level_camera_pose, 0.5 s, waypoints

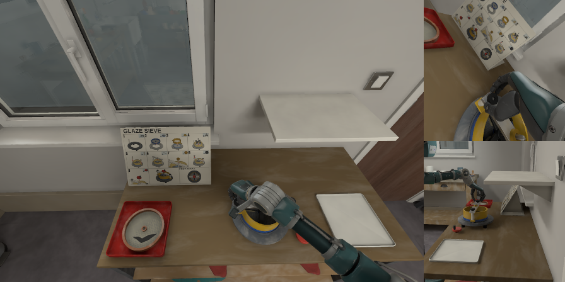R 98 674 333, 1 100 0, -46 0 89, 30, tips 23 26 123, 24 69 125, 6 74 125, -10 42 58, -22 41 53. Base. Camera 819, 0 71 71, 100 0 0
R525669333501600500454500589030t500500500i500500500m500500500r500500500l500500500 B500500500

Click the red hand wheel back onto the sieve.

R524669333501600500458501591038t493493501i500505502r500499507l501499506
